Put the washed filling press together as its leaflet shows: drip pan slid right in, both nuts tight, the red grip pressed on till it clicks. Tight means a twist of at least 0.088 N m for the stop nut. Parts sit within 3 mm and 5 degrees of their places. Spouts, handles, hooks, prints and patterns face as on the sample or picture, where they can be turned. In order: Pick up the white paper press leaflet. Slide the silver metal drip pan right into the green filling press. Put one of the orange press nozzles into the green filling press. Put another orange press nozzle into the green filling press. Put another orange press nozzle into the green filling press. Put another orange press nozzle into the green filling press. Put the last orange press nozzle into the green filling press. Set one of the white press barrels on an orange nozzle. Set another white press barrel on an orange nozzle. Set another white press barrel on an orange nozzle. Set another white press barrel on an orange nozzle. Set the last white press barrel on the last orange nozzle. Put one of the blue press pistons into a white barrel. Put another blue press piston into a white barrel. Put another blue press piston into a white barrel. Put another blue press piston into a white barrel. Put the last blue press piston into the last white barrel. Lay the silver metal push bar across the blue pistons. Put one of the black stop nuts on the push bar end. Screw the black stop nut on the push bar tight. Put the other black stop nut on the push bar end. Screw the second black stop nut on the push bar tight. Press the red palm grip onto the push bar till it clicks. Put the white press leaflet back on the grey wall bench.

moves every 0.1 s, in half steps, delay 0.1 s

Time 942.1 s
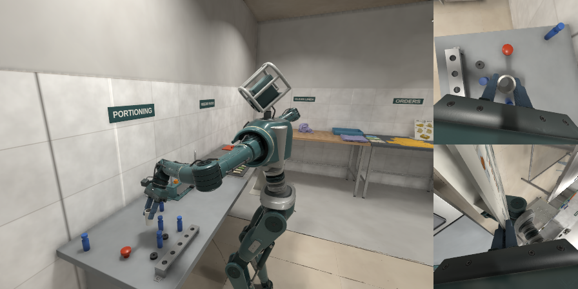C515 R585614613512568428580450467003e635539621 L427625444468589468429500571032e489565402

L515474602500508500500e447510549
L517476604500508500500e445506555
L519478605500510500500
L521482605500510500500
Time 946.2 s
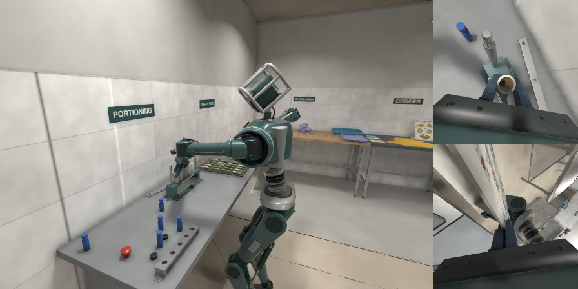C515 R585614613512568428580450467003e635540620 L433628545460589479454500589032e461566482

L500510500
L500512500
L500516500
L500500500
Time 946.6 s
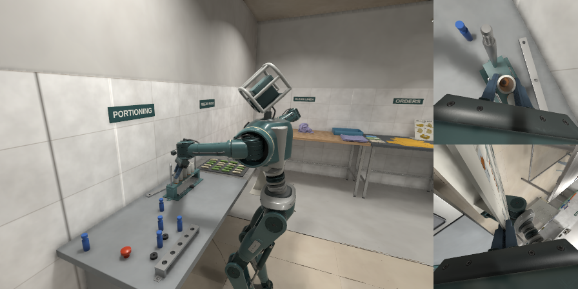C515 R585614613512568428580450467003e635540620 L433629545459589479454500589032e461567483

hold
hold
hold
hold
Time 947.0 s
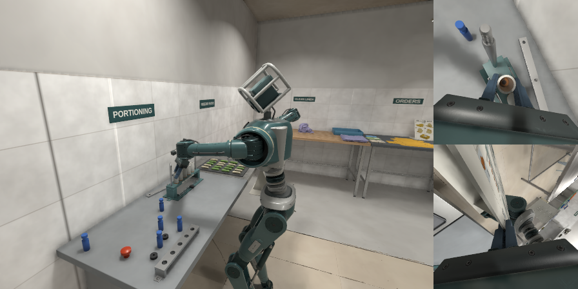C515 R585614613512568428580450467003e635540620 L433629545460589479454500589032e461567482

hold
L500500498500500500510
L500500498500500500506
hold
hold
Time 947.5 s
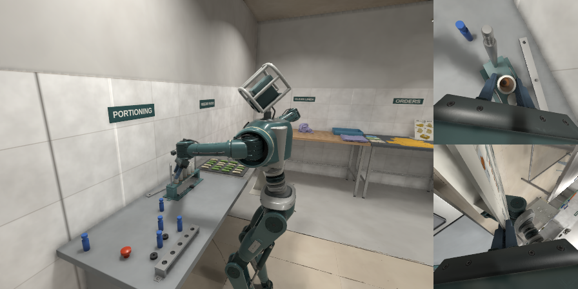C515 R585614613512568428580450467003e635540620 L433629544460589479454500589038e461567482

L500496502
L502486502
L506470504
L510454504
L512440502498502500500
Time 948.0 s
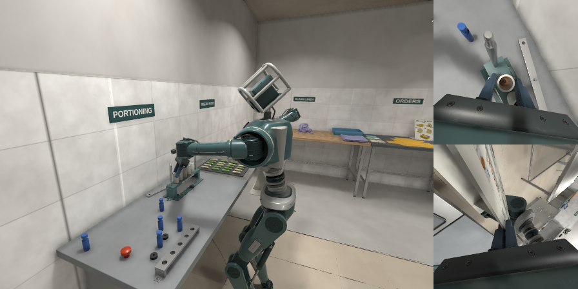C515 R585614613512568428580450467003e635540620 L434624545460589479454500589038e461564482

L512426490498502502500
L511420476498504502505
L499420460498506502500
L483426444498506504500
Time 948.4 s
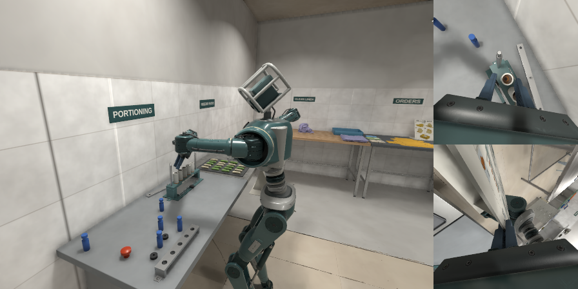C515 R585614613512568428580450467003e635540620 L436608542458588479456500590043e460556477

L470436429498506504500e494460430
L458446421498506504500
L450458417498506504500
L444468414498506504500
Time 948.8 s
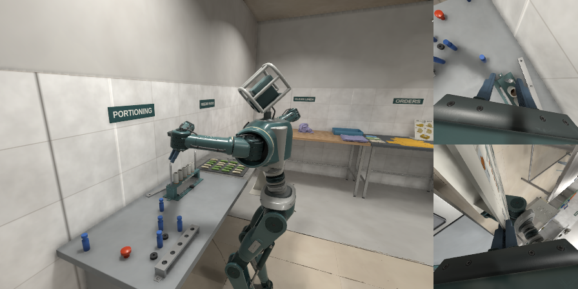C515 R585614613512568428580450467003e635540620 L429595526454587480461500592043e459549460

L440476412496506504500
L438482412496506506500
L436490412498506506500
L436494412498506504500e518500432
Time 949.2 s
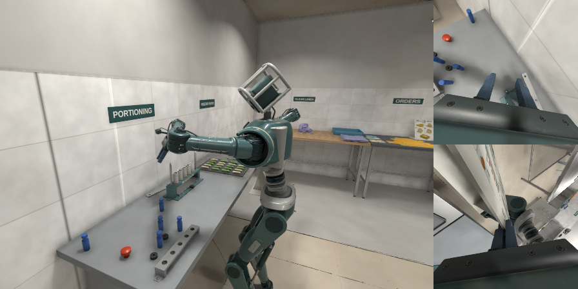C515 R585614613512568428580450467003e635540620 L416590508450584481465501594043e462549443

L434500414498506504500e520500438
L434502414498506506500
L434508414498506506500
L434512414500506504500
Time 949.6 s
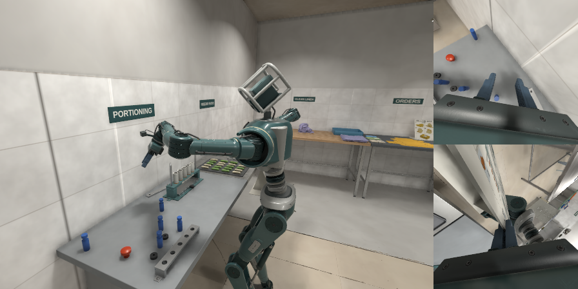C515 R585614613512568428580450467003e635540620 L402590489446582482470501595043e466550430

L434516416500506504500
L436518416498506506500
L436522418498506506500
L438526418498506506500
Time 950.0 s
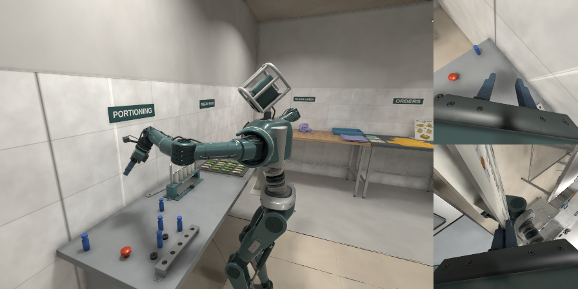C515 R585614613512568428580450467003e635540620 L388594470443580484474501597043e470554423

L438530418498506506500e510512482
L440536418500508506500e510510484
L444542418500508506500
L448548421500506504500
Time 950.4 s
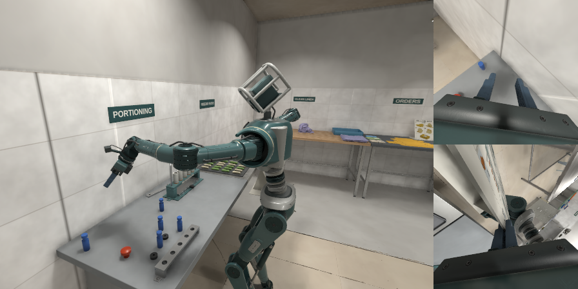C515 R585614613512568428580450467003e635540620 L374601453439578487479500598043e472557420

L454556425500506504500
L462564429498506506500
L474574431498506506500
L486580442500506506500
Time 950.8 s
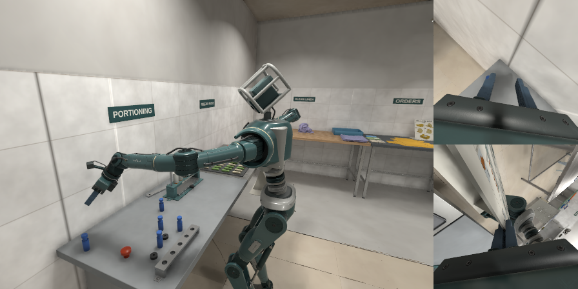C515 R585614613512568428580450467003e635540620 L365614436436576488483501599043e472563420

L501578454500506506500
L511568468500506504500
L508550484
L502530496
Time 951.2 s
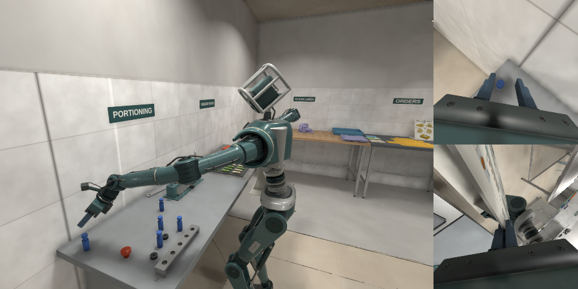C515 R585614613512568428580450467003e635540620 L365628427433574491487501599043e473568418

L500514500
hold
hold
L496506500
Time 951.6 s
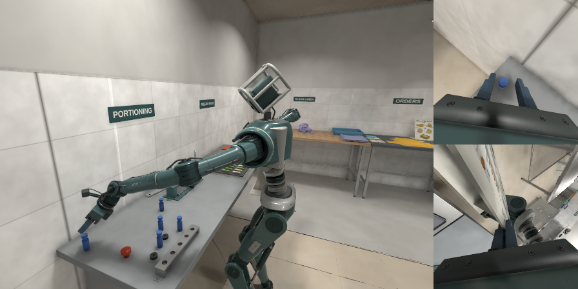C515 R585614613512568428580450467003e635540620 L365632427433573491488500599043e473569419

L494514500
L490526500
L488534500
L490536500e489516528
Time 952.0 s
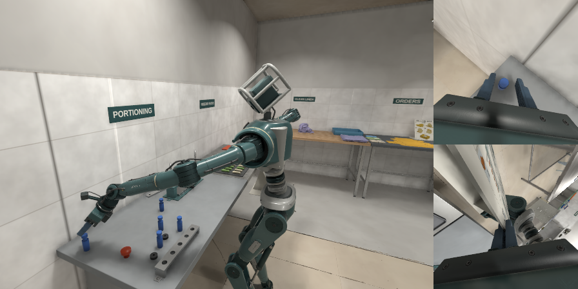C515 R585614613512568428580450467003e635540620 L363637427433574491488500599043e471573423

L492534498500500502500e487514526
L494526498e493514520
L498520500
L498510500
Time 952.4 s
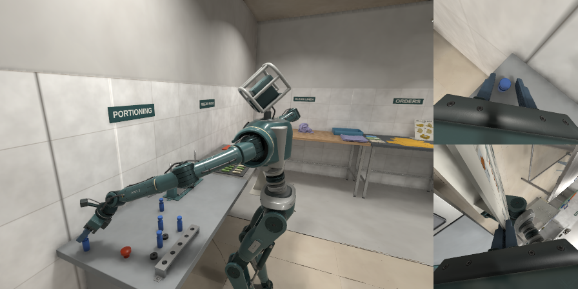C515 R585614613512568428580450467003e635539620 L362643427432573491488500599043e469575427

hold
L500500500
L500500502500500500474
L500500500
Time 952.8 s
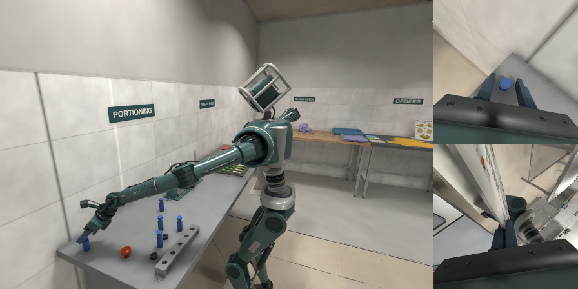C515 R585614613512568428580450467003e635539620 L362644426432573491488500599039e469576427

hold
hold
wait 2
L500498500
L500488500
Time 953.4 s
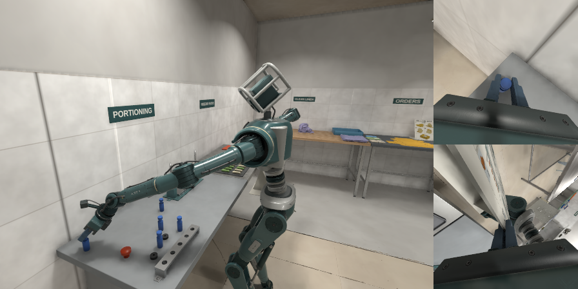C515 R585614613512568428580450467003e635539620 L362644426432573491488500599021e469576427

L500476502
L504466512500502500500
L507460530502504500500
L508460558502508500500
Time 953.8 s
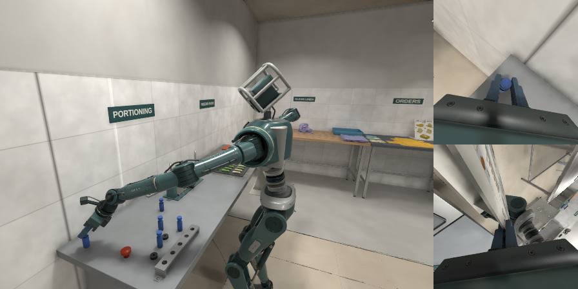C515 R585614613512568428580450467003e635539620 L362639427432573492488500599021e470573425

L506462582500512500500
L505464596500514500500
L507466604500514498500
L511468606500512500500e483484520
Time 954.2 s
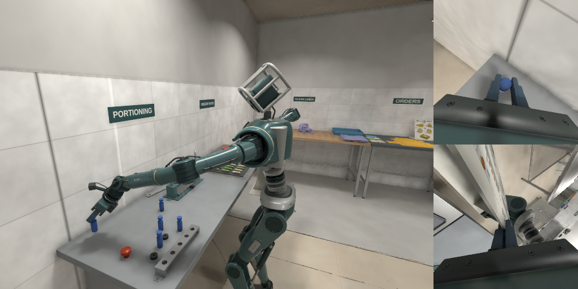C515 R585614613512568428580450467003e635539620 L364630446432573498497500600021e469568424

L513472606500512500500e483482524
L517472604500514500500
L519472605500514500500
L521474605500514500500
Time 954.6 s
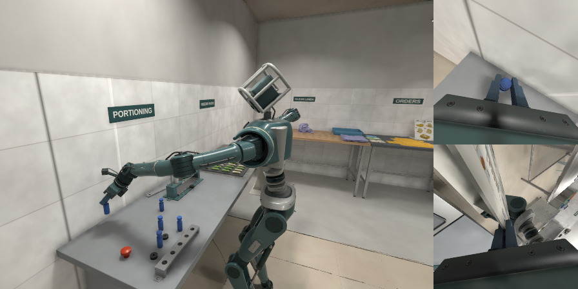C515 R585614613512568428580450467003e635540620 L367623469432573505507500600021e466565429

L525474605502514500500
L529474603502514500500
L533476603500514500500
L535478603500514500500
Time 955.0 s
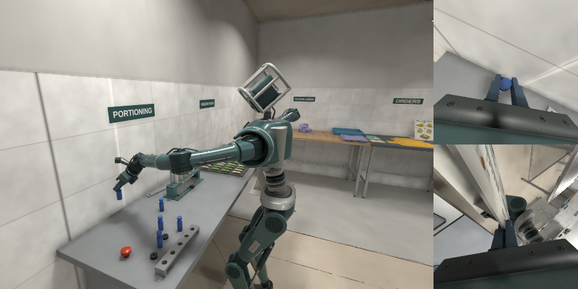C515 R585614613512568428580450467003e635540620 L373618492433573512517500598021e464564435

L537478601500514500500e485486540
L541476599500514500500
L543476599500514498500
L547478597500514498500
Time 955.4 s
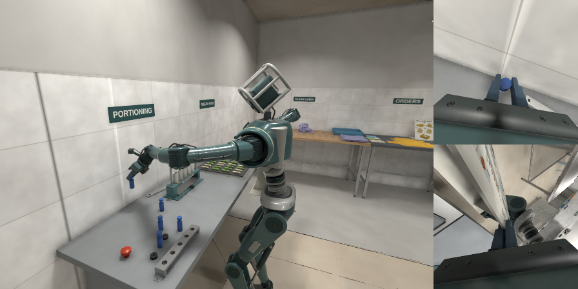C515 R585614613512568428580450467003e635540620 L381613511434573518526500597021e461562442

L549480595500514500500
L553480595500514502500
L556480594500512500500
L560482592500512500500e495486550
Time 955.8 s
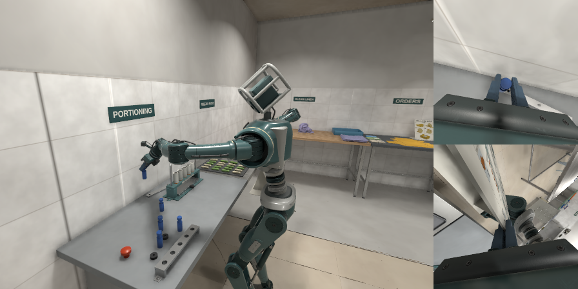C515 R585614613512568428580450467003e635540620 L393608535437573525537500593021e459560454

L560482590502514500500e497484552
L564482588502514500500
L568484586500514500500
L570484586500514500500
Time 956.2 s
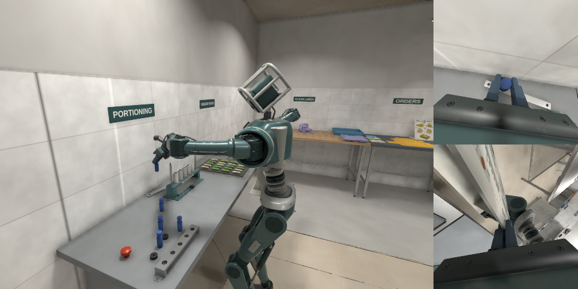C515 R585614613512568428580450467003e635540620 L407604554439573532546500589021e459557465

L572484584500514500500
L574486580500514500500
L576488578500514500500
L580492574500514500500
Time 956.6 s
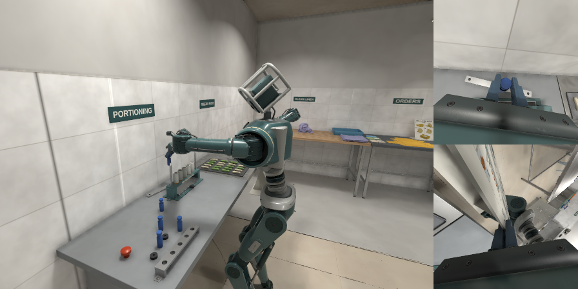C515 R585614613512568428580450467003e635540620 L423601572443573538555500583021e460556478

L582492572500514500500
L586494568500514500500e517494556
L586500564500512498500e520492559
Re500500500 L577508552500512498500
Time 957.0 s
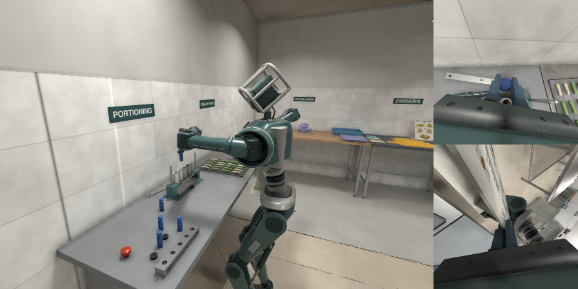C515 R585614613512568428580450467003e635539620 L438600585446573542562500578021e462556487

L561514538500510500500
L537518521502506500500
L518524508
L506514502500502500500
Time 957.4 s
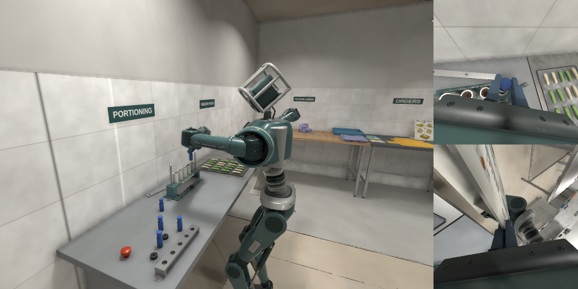C515 R585614613512568428580450467003e635539620 L452603594450573546568500574021e466556495

hold
hold
hold
L500502500
L500506500
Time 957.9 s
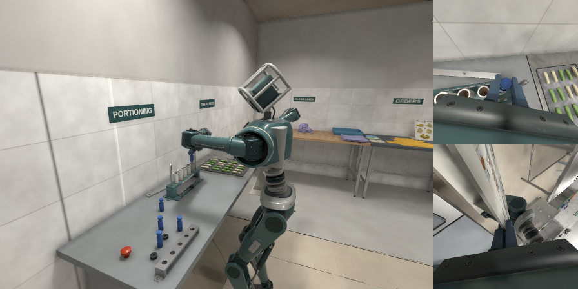C515 R585614613512568428580450467003e635539620 L452604594450573546568500573021e466557495

L500510500
L500510500
L500512500
L500512500
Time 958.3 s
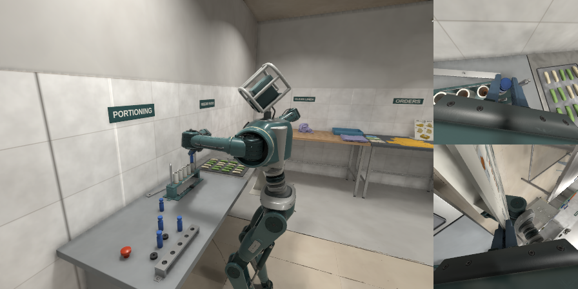C515 R585614613512568428580450467003e635539620 L452606594450573546568500573021e466558496

L500512498
L500510498
L500512500
L500512500
